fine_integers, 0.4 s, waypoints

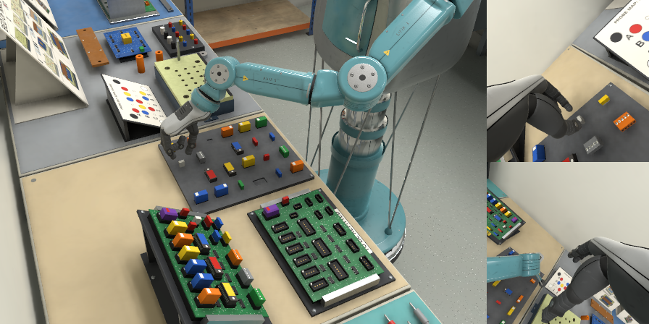R 467 69 393, 0 0 -100, 100 0 0, 96, tips 15 -12 123, 21 106 124, 4 106 125. L 631 115 43, 0 0 -100, -100 0 0, 11, tips 15 -29 124, 15 -65 125, 7 -43 74. Base. Camera 869 944 780, -32 -67 -67, -91 42 1
46696,6946,39299,-22219,-22209,3,9600,1501,-1199,12308,2122,10561,12426,404,10631,12533,63135,11497,4282,-22185,22227,-19,1057,1509,-2865,12416,1492,-6517,12538,669,-4327,7370,0,0,0

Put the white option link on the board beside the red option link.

46723,6956,39305,-22218,-22207,5,9600,1500,-1198,12309,2123,10560,12426,403,10630,12534,63101,11596,1759,-22193,22220,-32,1078,1520,-2863,12416,1474,-6512,12528,662,-4297,7331,0,-1,2
